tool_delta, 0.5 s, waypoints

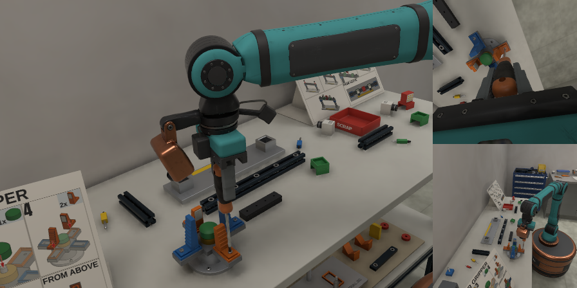R -22 404 592, -1 100 -1, 39 0 -92, 31. Camera 620, -4 47 88, 100 9 0

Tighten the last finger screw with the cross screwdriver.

R500502503501501646490
